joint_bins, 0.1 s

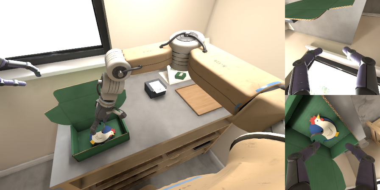R joints 95 15 -100 91 -59 2 39, 432 -35 133, 12 36 -93, -62 75 21, 61, tips 0 -39 146, 0 39 147. L joints 110 11 -91 41 -72 20 32, 608 123 336, 38 -43 -82, 18 90 -39, 49, tips 0 33 146, 0 -33 147. Torso joints 575. Base. Head -32 43. Camera 90 -43 590, 62 -38 -69, -52 -85 0

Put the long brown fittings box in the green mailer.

129 135 125 131 133 132 109 83 128 135 126 128 117 126 128 128 129 127 127 127 127 99 128 128 128 128 128 128 128 128 128 128 128 128
